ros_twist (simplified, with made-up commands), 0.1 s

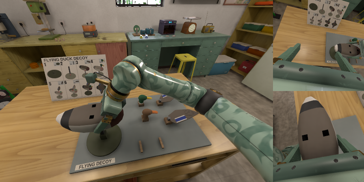R 433 86 176, 0 57 -82, 100 1 0, 102. L 351 369 376, 66 -9 -75, -8 -100 5, 110. Base. Head -9 40. Camera 192 -13 485, 76 -12 -64, -16 -99 0

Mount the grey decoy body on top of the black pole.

right_twist: {linear: {x: 0.001, y: -0.001, z: -0.023}, angular: {x: 0.00, y: 0.00, z: 0.00}}
right_gripper: {position: 0.092}
left_twist: {linear: {x: 0.000, y: 0.000, z: 0.000}, angular: {x: 0.00, y: 0.00, z: 0.00}}
left_gripper: {position: 0.110}
cmd_vel: {linear: {x: 0.000, y: 0.000}, angular: {z: 0.00}}
head: {pan: 0.00, tilt: 0.00}
